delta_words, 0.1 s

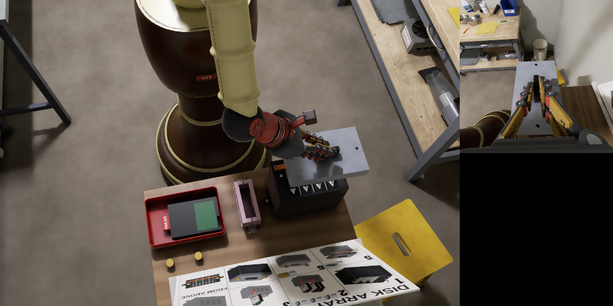R 205 924 446, 69 71 13, 18 0 -98, 13. Base. Camera 1260, -1 90 43, 100 2 0

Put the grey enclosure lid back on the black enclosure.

R left 11 down 22 away 5 tipaway 1 ccw 1 close 13 B500500500
